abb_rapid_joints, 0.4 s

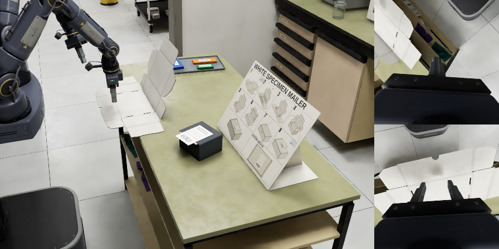R joints -34 52 -21 98 4 37 21, 465 -35 883, 1 9 -100, 7 99 9, 56. L joints 44 21 11 118 10 32 -8, 379 314 909, 22 -38 -90, -54 72 -44, 0. Torso joints 548. Base. Camera 285 -1654 1740, 25 81 -53, 95 -30 0
T_ROB_R: MoveAbsJ [-34.4,51.5,-21.3,98.1,4.0,37.3,20.8], vmax, fine, tool0;
T_ROB_R: g_MoveTo 55.6;
T_ROB_L: MoveAbsJ [43.6,21.2,11.3,118.5,10.0,32.1,-7.9], vmax, fine, tool0;
T_ROB_L: g_MoveTo 0.0;
Set_torso [547.5];
Set_base [0.0,0.0,0.0];

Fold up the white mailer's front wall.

T_ROB_R: MoveAbsJ [-32.9,52.7,-21.6,93.9,2.7,40.3,19.1], vmax, fine, tool0;
T_ROB_L: MoveAbsJ [45.9,20.6,13.8,119.7,10.3,30.6,-14.3], vmax, fine, tool0;
T_ROB_L: g_MoveTo 0.3;
Set_base [-0.4,-0.1,0.0];
